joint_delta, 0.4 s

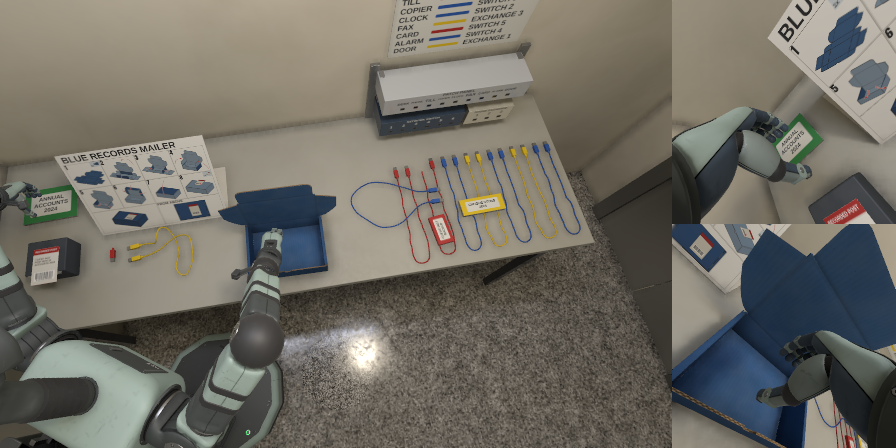R joints 138 16 20 116 6 13 -30, 526 -115 988, 7 3 -100, 90 42 7, 55, tips 13 6 105, 18 73 106, 3 74 105, -10 74 102. L joints 146 12 -70 112 -39 -9 -5, 347 554 1057, -11 -8 -99, -79 -60 14, 56, tips 13 -5 105, 18 -74 106, 3 -73 105, -10 -74 102. Torso joints 764. Base. Camera 299 -427 2084, 32 15 -94, 41 -91 0

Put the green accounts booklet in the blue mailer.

R501505497503497501495501t500500500i500500500m500500499r500500500 L503494499507500502499501t500500500i500500500m500500500r500500500 B501530480
